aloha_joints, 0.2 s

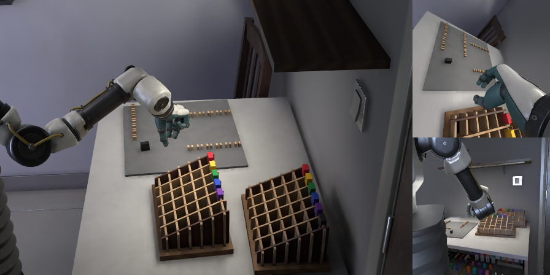R joints 22 28 88 48 -76 -30, 537 -343 143, 4 3 -100, 86 51 5, 25, tips 15 26 124, 24 66 125, 6 67 126, -10 40 66, -21 40 59. Torso joints 442. Base. Camera -292 -1584 1067, 52 67 -53, 79 -62 -1
[0.384, 0.485, 1.542, 0.832, -1.330, -0.527, 0.26, 0.015, 0.026, 0.124, 0.024, 0.066, 0.125, 0.006, 0.067, 0.126, -0.010, 0.040, 0.066, -0.021, 0.040, 0.059, 0.442, 0.000, 0.000, 0.000]

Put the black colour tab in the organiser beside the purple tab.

[0.447, 0.365, 1.472, 0.831, -1.418, -0.739, 0.27, 0.015, 0.026, 0.124, 0.024, 0.066, 0.125, 0.006, 0.067, 0.126, -0.010, 0.040, 0.066, -0.021, 0.040, 0.059, 0.442, 0.000, 0.000, 0.000]
